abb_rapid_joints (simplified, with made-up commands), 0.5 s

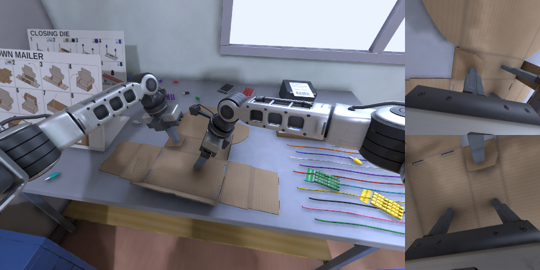R joints 77 16 -95 72 89 -57 -22, 515 22 18, 9 37 -92, 97 -23 0, 90. L joints 66 21 -66 56 80 -80 16, 569 112 29, 0 -33 -94, -22 -92 32, 0. Torso joints 348. Base. Head 2 43. Camera 121 3 467, 73 3 -68, 4 -100 0
T_ROB_R: MoveAbsJ [76.8,15.7,-95.3,72.4,88.9,-56.7,-21.9], v10, fine, tool0;
T_ROB_R: g_MoveTo 89.8;
T_ROB_L: MoveAbsJ [66.2,20.9,-65.5,56.1,80.1,-80.4,16.4], v10, fine, tool0;
T_ROB_L: g_MoveTo 0.0;
Set_torso [348.2];
Set_base [0.0,0.0,0.0];
Set_head [2.5,43.1];

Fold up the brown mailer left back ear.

T_ROB_R: MoveAbsJ [78.2,15.1,-95.8,72.6,88.0,-59.0,-13.0], v20, fine, tool0;
T_ROB_R: g_MoveTo 73.5;
T_ROB_L: MoveAbsJ [65.7,20.1,-66.0,55.4,79.1,-79.5,16.4], v20, fine, tool0;
T_ROB_L: g_MoveTo 0.1;
Set_base [0.0,0.1,0.0];
